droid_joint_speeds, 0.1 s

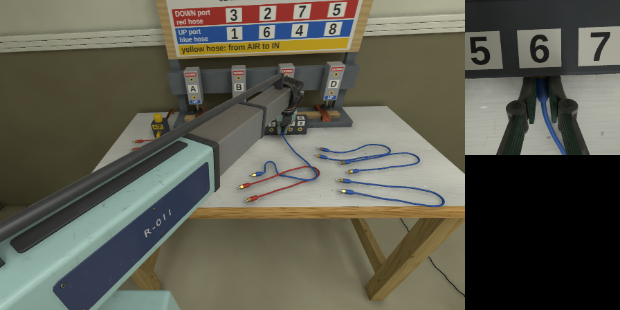R joints 30 83 188 188 10 -67 -32, 844 -412 42, 32 -1 -95, -1 -100 0, 13. Torso joints 715. Base. Camera 27 -236 563, 78 4 -62, 2 -100 -5

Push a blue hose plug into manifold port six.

[0.00, 0.01, -0.004, -0.004, -0.04, -0.01, 0.03, 0.72, 0.000, 0.000, 0.000, 0.00]
